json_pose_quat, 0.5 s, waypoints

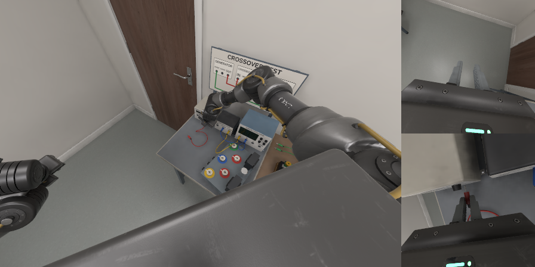R 653 -258 908, 41 -6 -91, -77 -56 -31, 10. L 452 427 1149, 47 38 -79, 62 -79 -1, 26. Base. Camera 118 -24 1623, 54 -20 -82, -34 -94 0
{"right": {"position": [0.653, -0.258, 0.908], "rotation": [0.071, -0.861, 0.462, -0.202], "gripper": 0.010}, "left": {"position": [0.452, 0.427, 1.149], "rotation": [0.110, -0.895, -0.309, -0.302], "gripper": 0.026}, "base": [0.000, 0.000, 0.000]}

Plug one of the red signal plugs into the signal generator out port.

{"right": {"position": [0.659, -0.264, 0.905], "rotation": [0.052, -0.853, 0.463, -0.234], "gripper": 0.000}}
